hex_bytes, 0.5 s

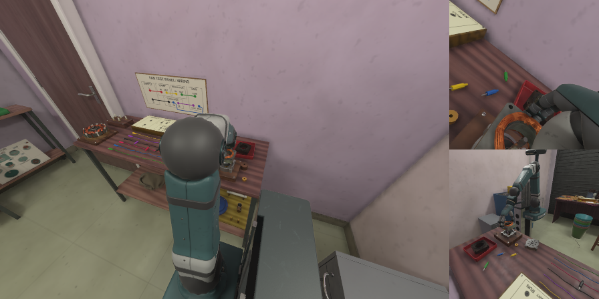R 9 526 611, -12 99 5, 34 0 94, 80, tips 15 0 125, 21 95 126, 3 96 126. Base. Head -72 39. Camera 650, 0 63 78, 100 0 0

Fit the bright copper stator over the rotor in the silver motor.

7E57FF897800800800518800800800800800800800800800800800800800800
